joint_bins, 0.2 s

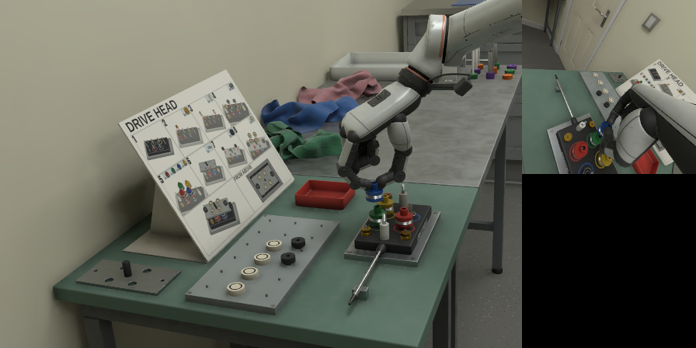R joints 58 2 110 23 75 -115, 432 -321 108, 5 0 -100, 95 30 5, 0, tips 24 52 154, 26 80 156, 9 64 89, -14 61 79, -31 59 72. Torso joints 357. Base. Camera 444 875 599, 15 -93 -35, -99 -12 -9

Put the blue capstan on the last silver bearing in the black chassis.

147 131 129 124 139 106 0 128 128 128 128 128 128 128 128 128 128 128 128 128 128 128 128 128 128 128
